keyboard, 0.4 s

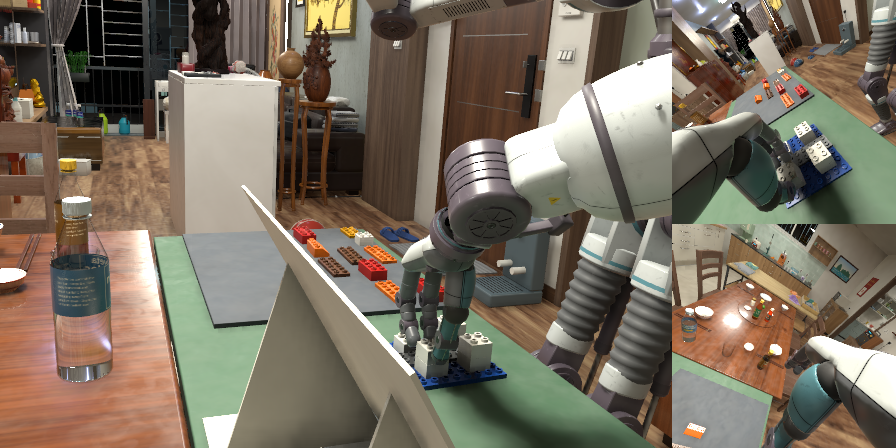R -94 -116 1280, 0 100 0, -98 0 -18, 119, tips 21 -14 152, 30 130 154, 6 130 155. L 139 346 775, -1 100 2, 34 2 -94, 29, tips 21 -33 153, 33 -82 154, 8 -82 154. Camera 398, 1 25 97, 100 -5 0

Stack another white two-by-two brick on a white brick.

L> r24 w4 z6 thumb 0 4 0 index 0 -4 0 middle 0 -4 0
